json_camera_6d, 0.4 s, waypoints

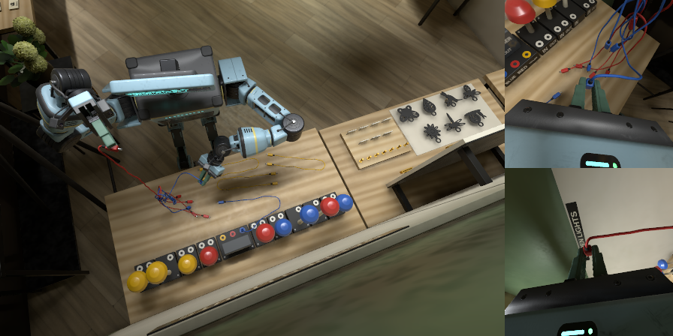R -336 -56 661, 59 77 -22, -11 35 93, 13. L -228 62 1260, -49 73 47, -75 -63 21, 13. Base. Camera 2208, 5 -35 -94
{"right": {"position": [-0.336, -0.056, 0.661], "rotation": [-0.796, 0.528, -0.295, -0.113, 0.350, 0.930], "gripper": 0.013}, "left": {"position": [-0.228, 0.062, 1.260], "rotation": [-0.451, 0.247, -0.858, -0.746, -0.631, 0.210], "gripper": 0.013}, "base": [0.000, 0.000, 0.000]}

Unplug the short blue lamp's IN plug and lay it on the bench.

{"right": {"position": [-0.337, -0.056, 0.661], "rotation": [-0.796, 0.528, -0.296, -0.112, 0.351, 0.930], "gripper": 0.000}, "left": {"position": [-0.267, 0.088, 1.331], "rotation": [-0.554, 0.620, -0.555, -0.807, -0.564, 0.175], "gripper": 0.000}, "base": [0.000, 0.000, 0.000]}
